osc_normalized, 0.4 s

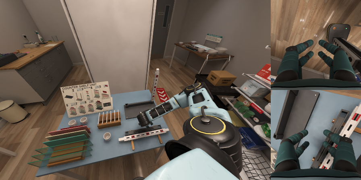R 369 -378 856, 28 -45 -85, -95 2 -32, 38, tips 19 -28 131, 19 27 131, -19 28 131, -19 -27 131. L 204 500 1109, 0 0 -100, 0 -100 0, 12, tips 19 15 131, 19 -14 131, -19 -14 131, -19 14 131. Base. Head -40 40. Camera 116 -54 1511, 59 -49 -64, -64 -77 0

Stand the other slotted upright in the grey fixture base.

[-0.070, 0.312, -0.083, 0.331, 0.119, -0.259, 0.31, 0.000, 0.000, 0.000, 0.000, 0.000, 0.000, 0.000, 0.000, 0.000, 0.000, 0.000, 0.000, 0.002, 0.002, -0.001, 0.000, 0.000, 0.000, 0.77, 0.000, 0.000, 0.000, 0.000, 0.000, 0.000, 0.000, 0.000, 0.000, 0.000, 0.000, 0.000, 0.000, 0.000, 0.000, 0.000, 0.000]
